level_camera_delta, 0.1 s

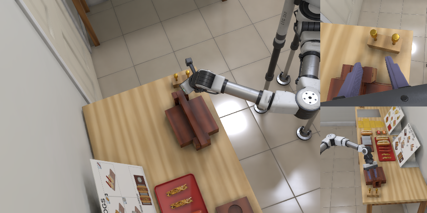R -77 1323 792, -37 81 46, 78 0 63, 42. Base. Camera 1456, -13 88 46, 99 14 0

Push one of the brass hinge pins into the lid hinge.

R506500535505485507500 B500500500
